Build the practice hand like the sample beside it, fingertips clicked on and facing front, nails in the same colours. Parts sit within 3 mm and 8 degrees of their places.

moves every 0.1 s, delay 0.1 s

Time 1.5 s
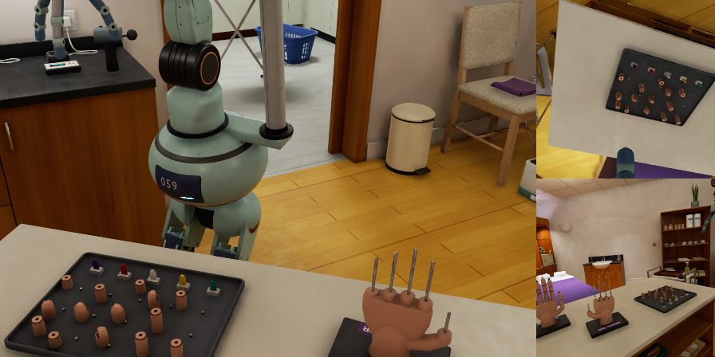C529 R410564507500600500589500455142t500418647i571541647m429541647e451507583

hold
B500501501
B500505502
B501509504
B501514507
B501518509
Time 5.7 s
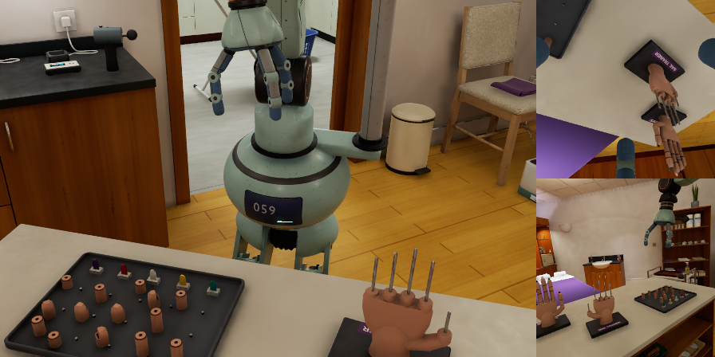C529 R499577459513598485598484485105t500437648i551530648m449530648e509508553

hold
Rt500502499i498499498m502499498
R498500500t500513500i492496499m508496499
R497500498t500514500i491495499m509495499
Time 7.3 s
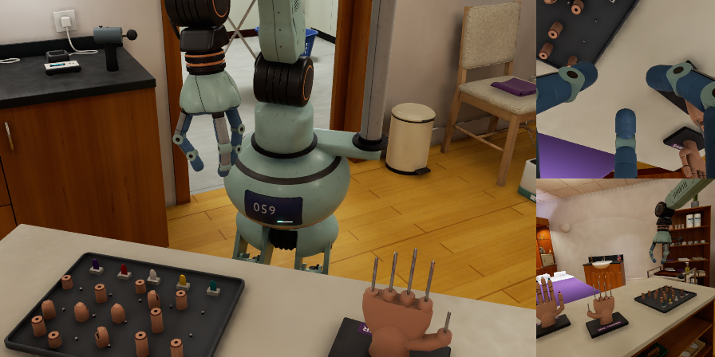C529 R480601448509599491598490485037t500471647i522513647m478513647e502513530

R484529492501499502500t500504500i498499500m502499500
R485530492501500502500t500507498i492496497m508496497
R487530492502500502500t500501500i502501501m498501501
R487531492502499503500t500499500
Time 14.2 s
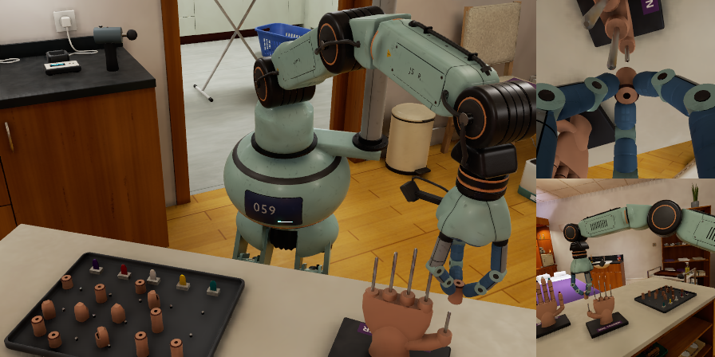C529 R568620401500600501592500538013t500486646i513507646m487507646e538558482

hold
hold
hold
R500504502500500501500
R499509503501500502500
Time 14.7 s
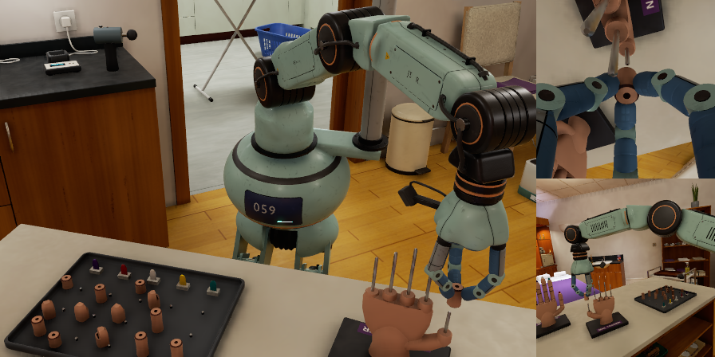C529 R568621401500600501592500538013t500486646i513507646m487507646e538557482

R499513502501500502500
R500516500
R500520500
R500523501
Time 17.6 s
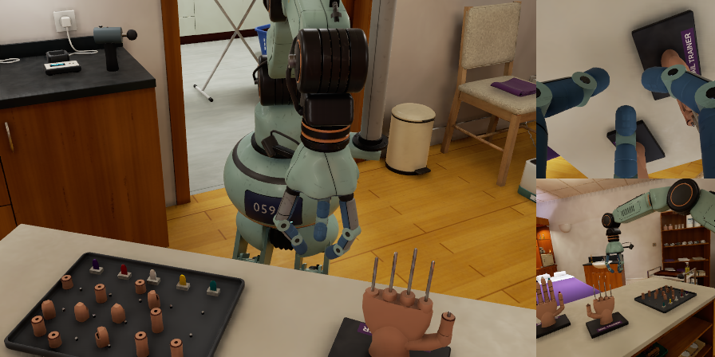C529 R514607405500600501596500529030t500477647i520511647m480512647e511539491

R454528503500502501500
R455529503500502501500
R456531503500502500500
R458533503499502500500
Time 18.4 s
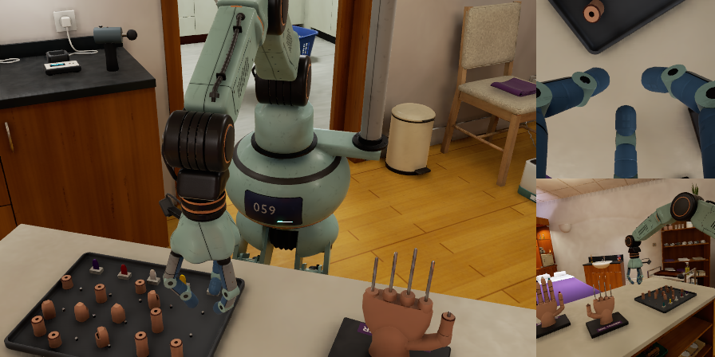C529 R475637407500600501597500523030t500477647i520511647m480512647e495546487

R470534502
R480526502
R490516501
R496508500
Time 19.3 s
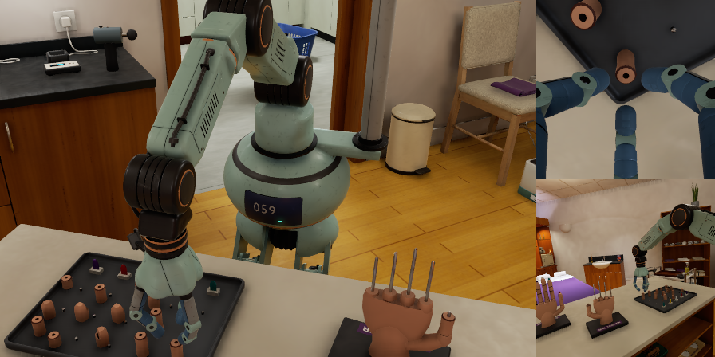C529 R467648407500600501597500523030t500477647i520511647m480512647e489552484

R501513501
R500513500
R500511500
R500509500
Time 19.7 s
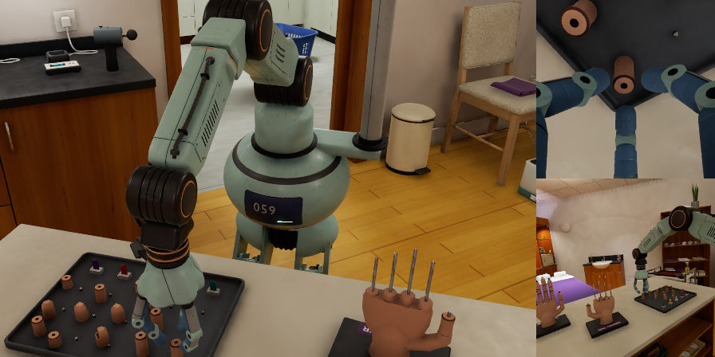C529 R467654408500600501598500522030t500477647i520511647m480512647e489554482

R500505500
hold
hold
Rt500505500i495497500m505497500
hold
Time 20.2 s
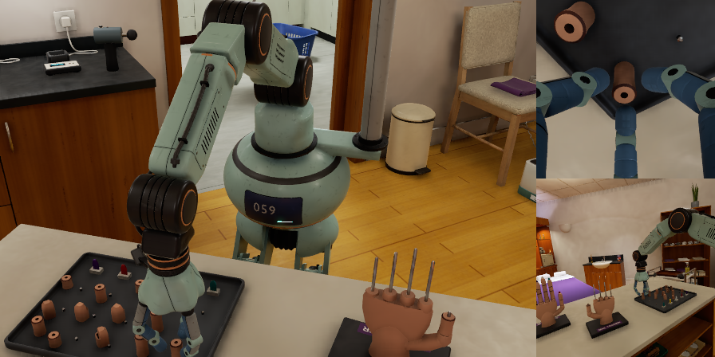C529 R467655408500600501598500522028t500478647i519511647m481511647e489555482

Rt500505500i495497500
Rt500505500i495497500m505497500
Rt500505500i495497500m505497500
Rt500505500i495497500m505497500
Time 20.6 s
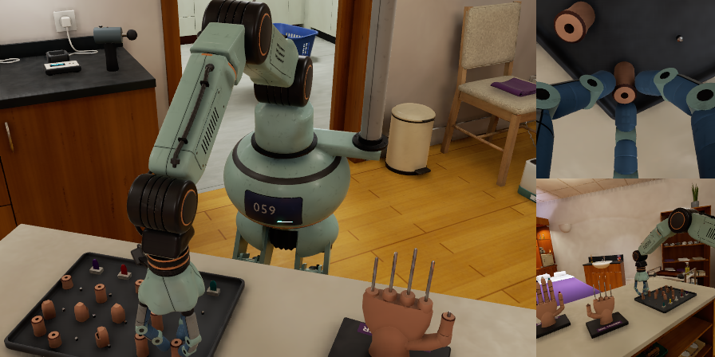C529 R467655408500600501598500522017t500484647i514508647m486508647e489555482

Rt500503498i496498497m504497497
Rt500507496i491495494m509495494
Rt500511494i486492491m514492491
hold
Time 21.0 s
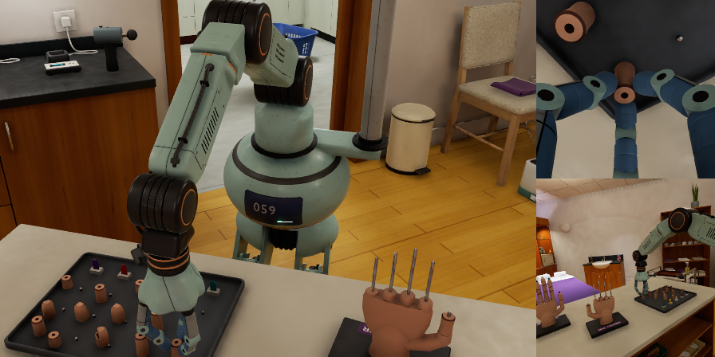C529 R467655408500600501598500522014t500485647i513507646m487508647e489555482

R500499500
R500494500
R501487500
R505475500
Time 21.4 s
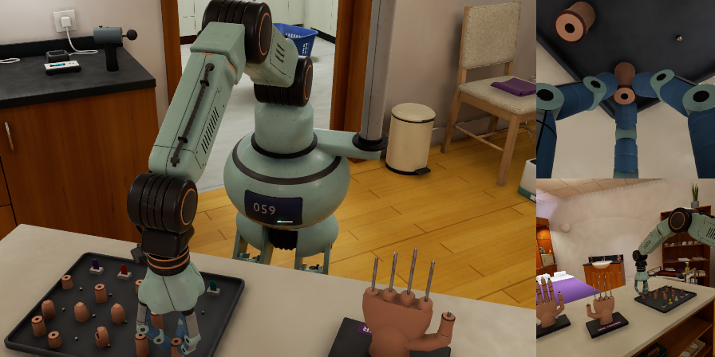C529 R467653408500600501598500522014t500485646i512507646m487508646e489553483

R510465500499501500500
R519460500
R528460500500501500500
R536462500501502500500
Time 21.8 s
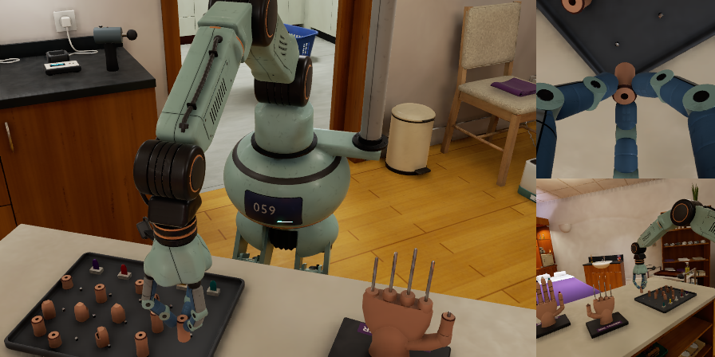C529 R474638408500600500598500521014t500485646i512507646m487508646e494545487

R539465501
R541468501
R543469501500501500500
R544471501500502500500
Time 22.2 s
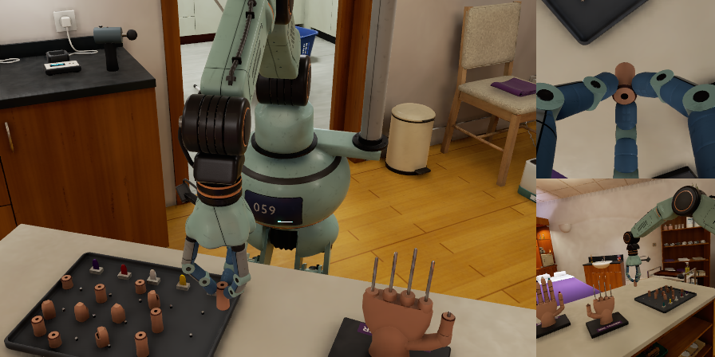C529 R491623408500600500598500519014t500485646i512507646m487508646e503538492

R545474501
R546475500500501499500
R547476500500501499500m512491493
R548476501501502499500
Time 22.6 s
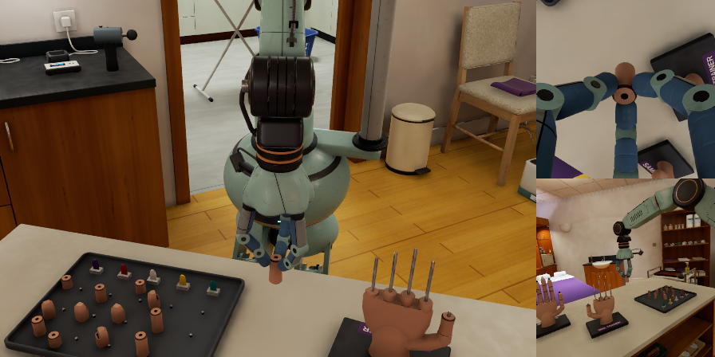C529 R510612409500600500599500517014t500485646i512507646m487508646e511534495

R548478501
R548480501500501500500
R547481501500501500500
R546483501
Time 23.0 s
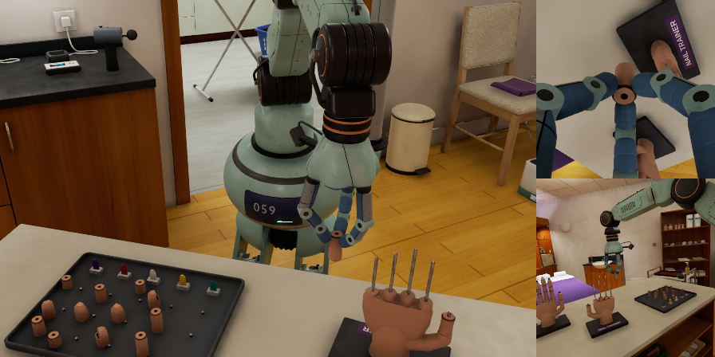C529 R531602410499600500599501515014t500485646i512507646m487507646e519535495

R542487500500501499500
R531492500
R518498500
R508500500
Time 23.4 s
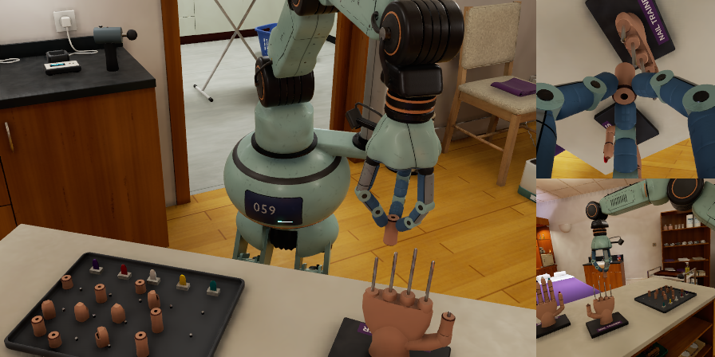C529 R547597410500600500599500513014t500485646i512507646m487507646e525537494

R502500500
Ri488492493
hold
R499501501
R499506502500500501500
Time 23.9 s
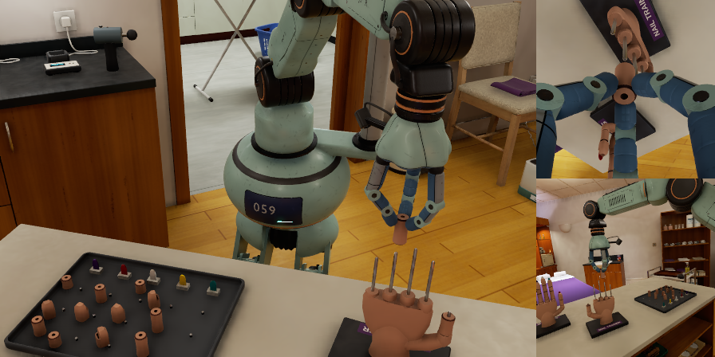C529 R548598410500600500599500513014t500485646i512507646m487507646e525537494

R499510502499500502500
R500513501
R500515501
R500523500
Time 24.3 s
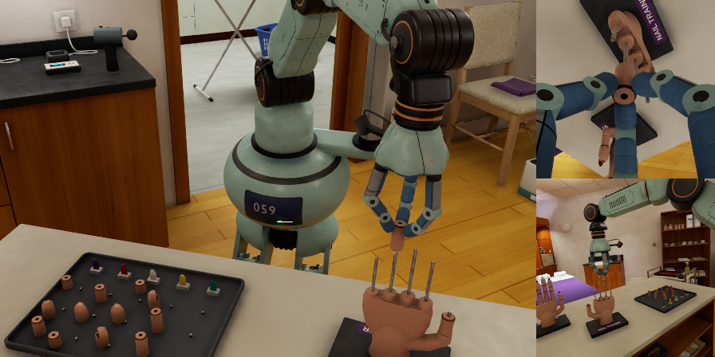C529 R548603411498600499599502513014t500485646i512507646m487507646e526536494

R500530500
R500532500
R500531501
R500523501
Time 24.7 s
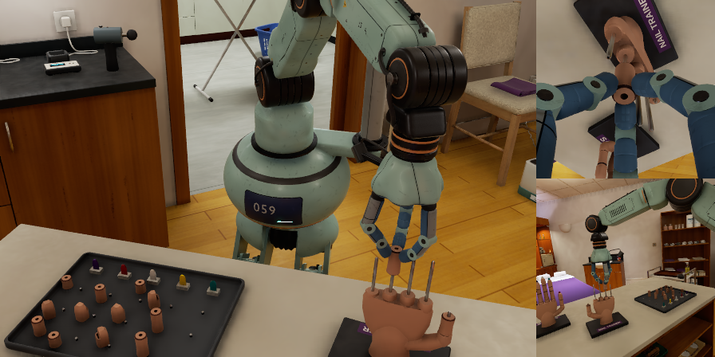C529 R548615411498600499599502513014t500485646i512507646m487507646e526538493

R500515500
R500507500
hold
hold
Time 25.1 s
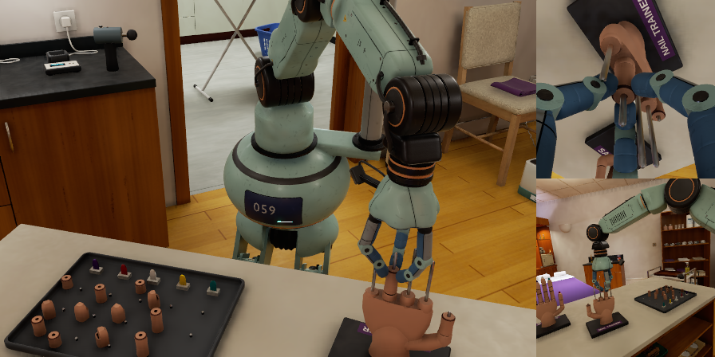C529 R548620411498600499599502513014t500485646i512507646m487507646e526539492

Rt500509496i492494496m510494495
R500498501t500503499i497498499m503498499
R500492501t500499500i501501500m499500500
R500484500t500497500i503502500m497501500
R499474500t500495499i504502499m496502499
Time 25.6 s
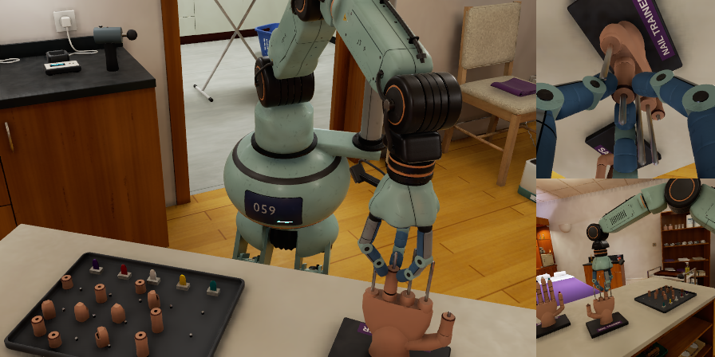C529 R548618411498600499599502513017t500483647i513508647m485508647e526538493

R497470501t500493499i507504499m494504499
R487475502500501500500t500495500i505503500m496503500
R474483504
R460494506500501500500
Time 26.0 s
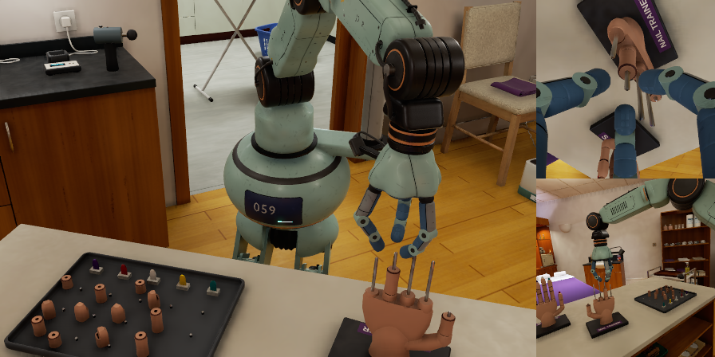C529 R544607411498600499599502513029t500477646i519511646m480511646e523534496

R450502508500501500500
R446509509
R446513509501501500500
R447515509501502500500
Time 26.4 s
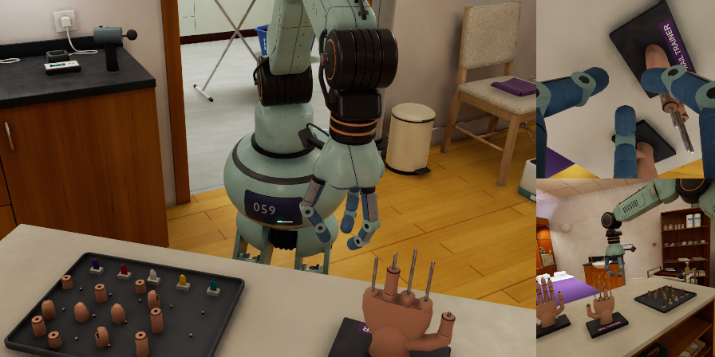C529 R523609415499600499599501511030t500477647i519511646m480511647e513530500

R448517509500502500500
R448518508
R449520508500501500500
R450522509
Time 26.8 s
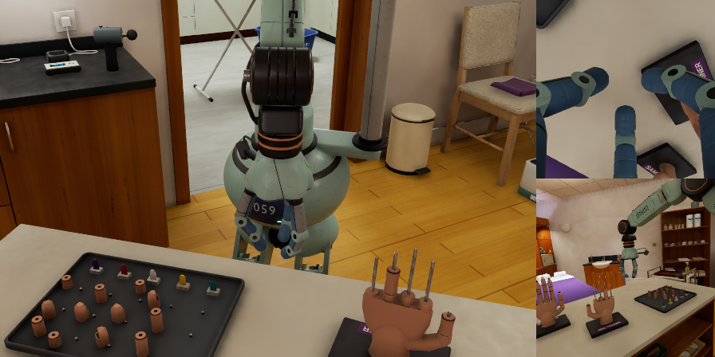C529 R500616418500600500600500509030t500477647i519511646m480511647e504529501

R450523509500502501500
R451525508
R452527508500501500500
R453529508501501500500
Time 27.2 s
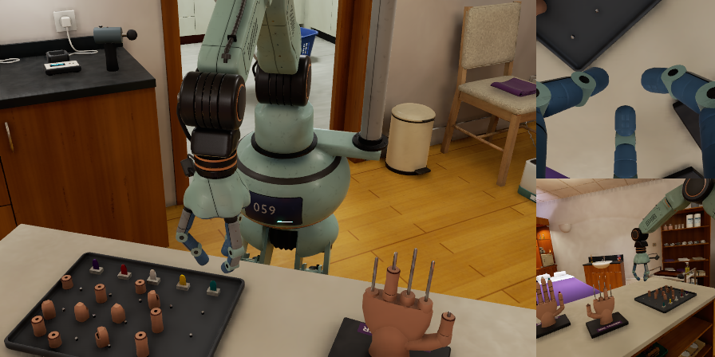C529 R479627422500600500600500507030t500477647i519511646m480511647e496532499

R455531507
R461533506500502501500
R467534506
R479528504
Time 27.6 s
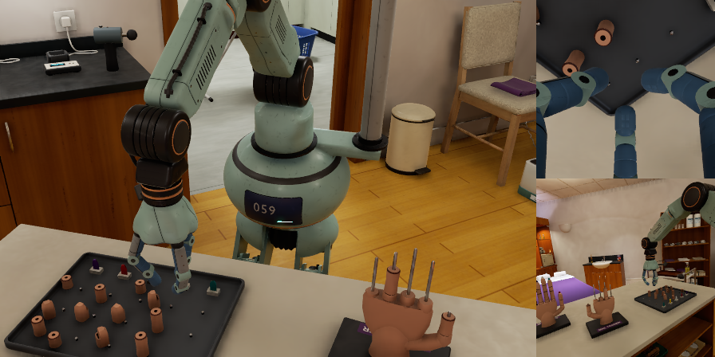C529 R460641424500600501600500505030t500477647i519511646m480511647e487539495

R491518502
R498509501500500500500
hold
hold
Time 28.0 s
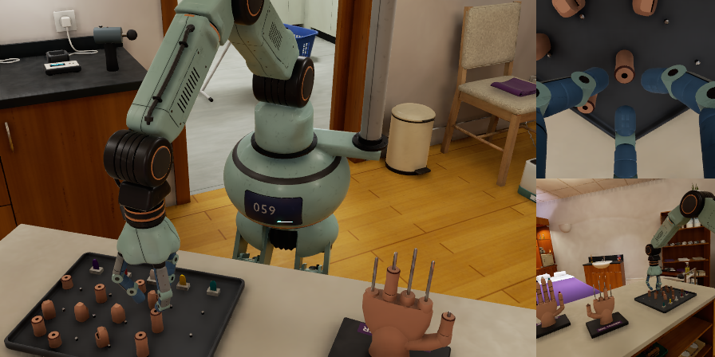C529 R456648425500600501600500505030t500477647i519511646m480511647e485541493

hold
R501505499
R501511499
R500514500
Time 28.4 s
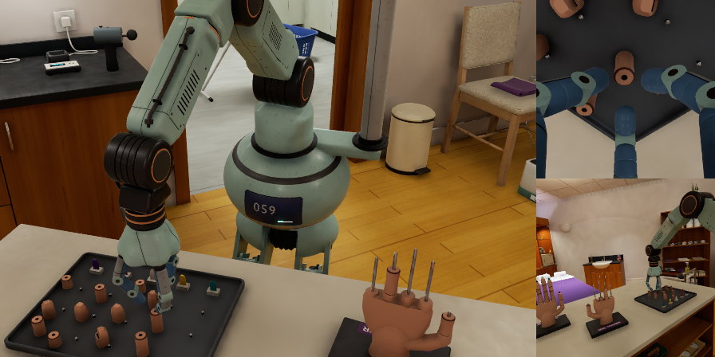C529 R456650425500600501600500505030t500477647i519511646m480511647e485542493

R500513500
R500511500
R500509500
hold
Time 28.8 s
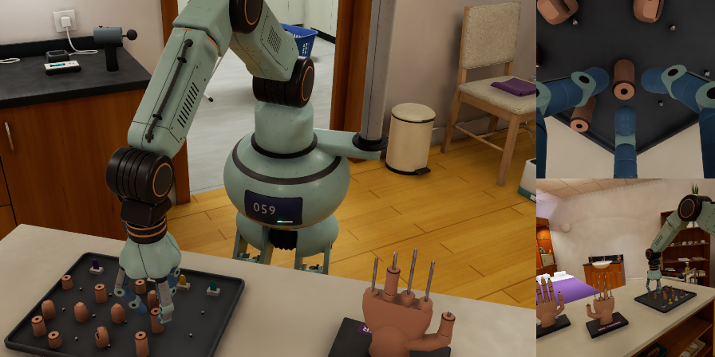C529 R456655425500600501600500505030t500477647i519511646m480511647e484544491

hold
hold
R500500500t500505500i496498500m504498500
hold
Rt500505500i496498500m505498500
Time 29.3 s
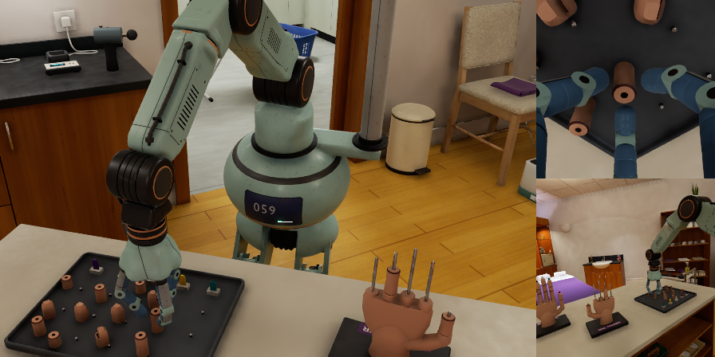C529 R456655425500600501600500505027t500479647i518511646m481511647e484544491

Rt500505500i496498500m505497500
Rt500505500i496498500m505497500
Rt500505500i496498500m505497500
Rt500499500i498499500m501500500
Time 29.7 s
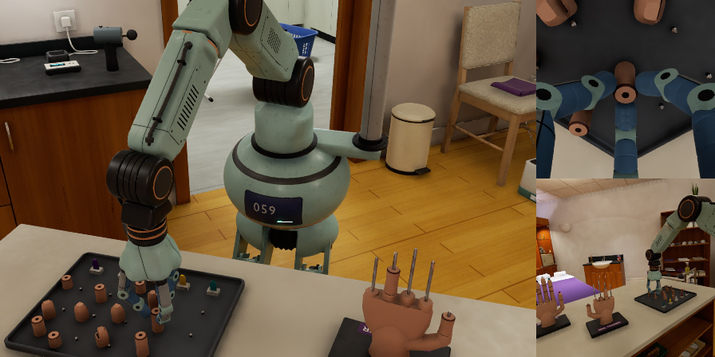C529 R456655425500600501600500505016t500484647i514508647m486508648e484544491

Rt500504497i495497497m506496496
Rt500509495i490494494m511493493
Rt500512494i487492492m514491491
R500497500t500508497i492495496m509494495
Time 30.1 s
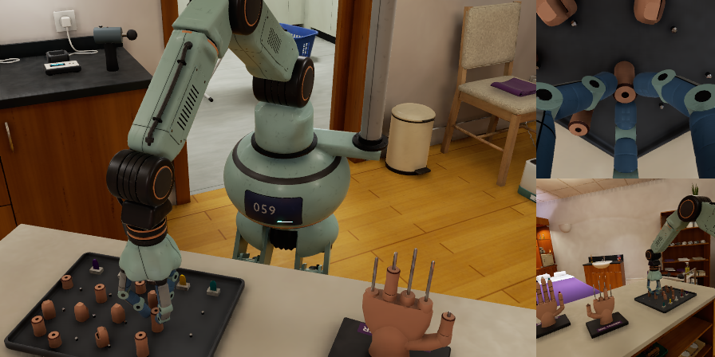C529 R456655425500600501600500505014t500485646i513508646m488507646e484544491

R500490500
R503480499
R509468498
R518461496
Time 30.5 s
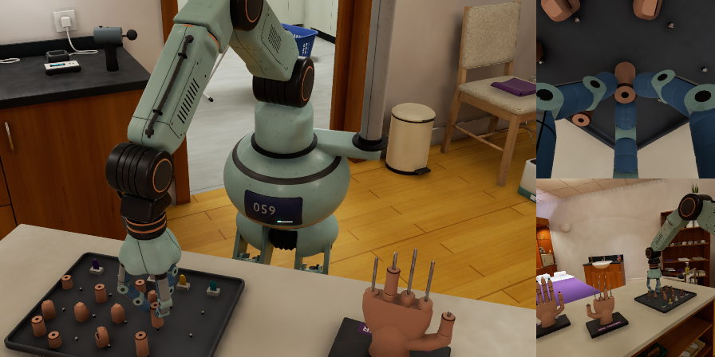C529 R457649425500600500600500505014t500485646i513508646m488507646e486540494

R529459495500499500500
R537461493
R541464492500498500500
R543467492
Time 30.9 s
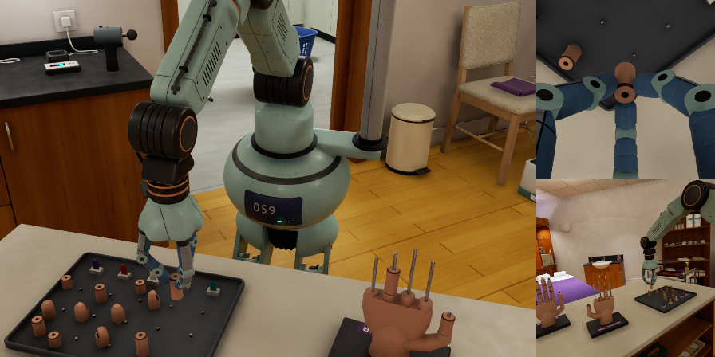C529 R471632422500600500600500506014t500485646i513508646m488507646e494533499

R545470492501499499500
R547472491501499499500
R547474491t500509496i491493495m509493495
R547475491500499500500i493494496m508494496
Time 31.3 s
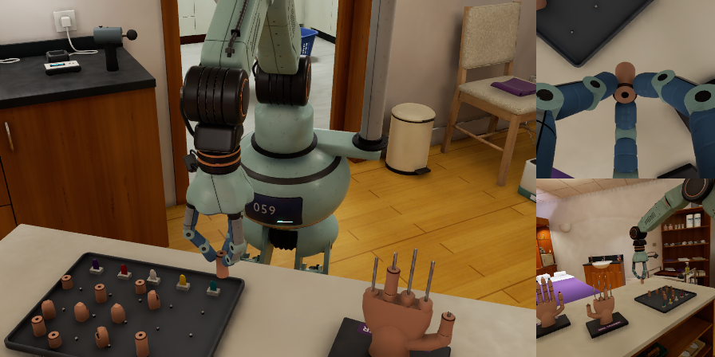C529 R490619419500600501600500508014t500485646i513508646m488507646e503529501

R548476491500498500500i492494495m509494495
R549477490m508494496
R549478490500499499500m509494495
R550479490500499499500t500510495i491493494m510493494
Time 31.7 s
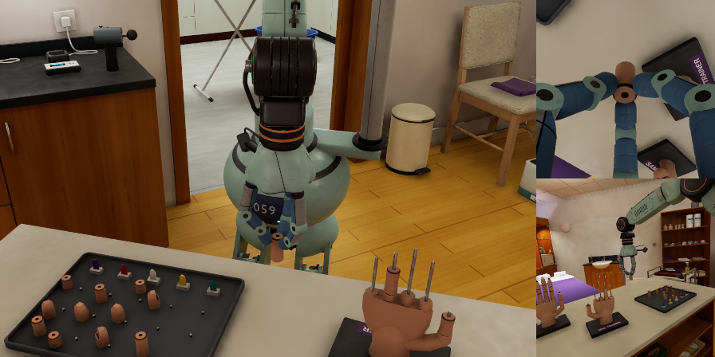C529 R511608415499600500600501510014t500485646i513507646m487507646e511530500

R551480491500499499500t500509496i492494496m509494495
R550482491500499499500
R551482490500498500500t500508496i493494496
R549484490t500509496i491493495m509493495
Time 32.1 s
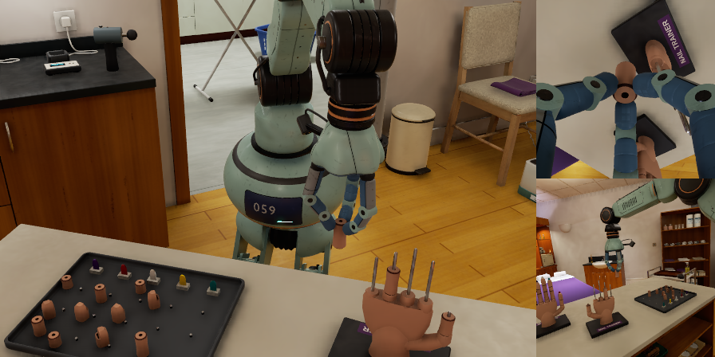C529 R533599412500600500599500511014t500485646i513508646m488507646e520534496

R548486491500499499500t500508497i492494496m508494496
R539491493t500509496i491493495m509493495
R526496495t500510495i490493494m511492494
R514499497i491493495m509493495
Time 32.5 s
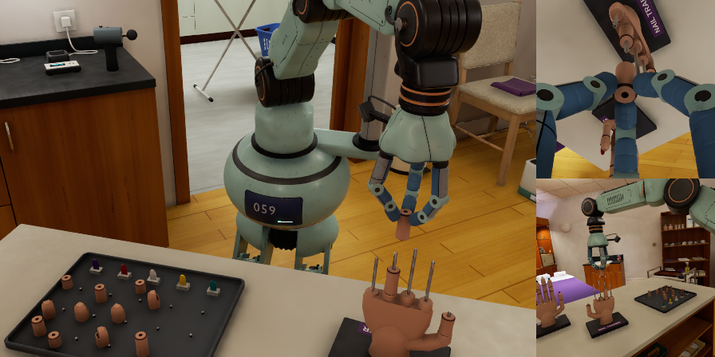C529 R552594408500600501599500513014t500485647i513507646m487507646e529541490

R505500499t500508496i493494496m508494496
hold
hold
R500500500
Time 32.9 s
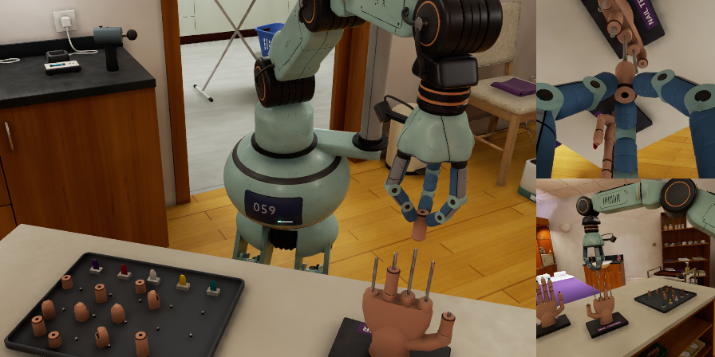C529 R554594408500600500599500513014t500485646i513507646m487507647e529542490

hold
R500503500
R500508501499499501500
R500512501498499502500
R500514501
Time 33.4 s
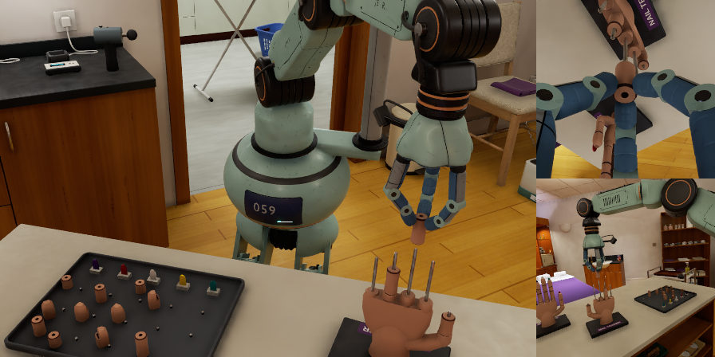C529 R554597408499600499599501513014t500485646i513507646m487507647e529541491

R500520500
R500528500
R500534500
R500534500
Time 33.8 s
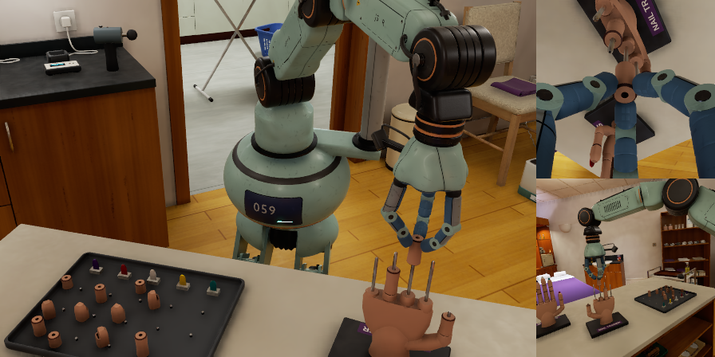C529 R554609408498600499599502514014t500485646i513507646m487507647e529541491

R500528500t500510495i492493495m509492494
R500519501t500509496i493494496m507493495
R499511501
hold
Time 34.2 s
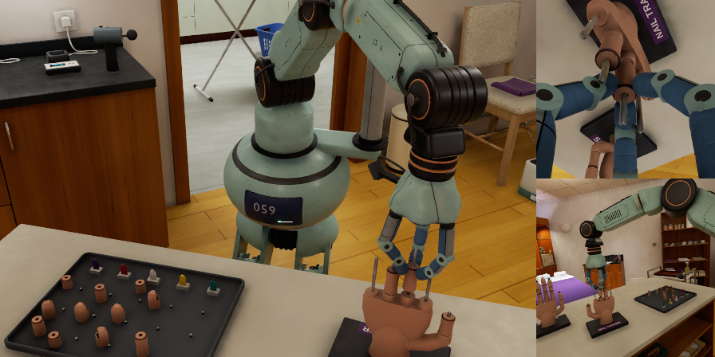C529 R554618408498600499599502514014t500485646i513507646m487507646e529542490

hold
hold
Rt500504498i497497498m504497498
R500499500t500499500i499500500m501500500
Rt500498500i502501500m498501500
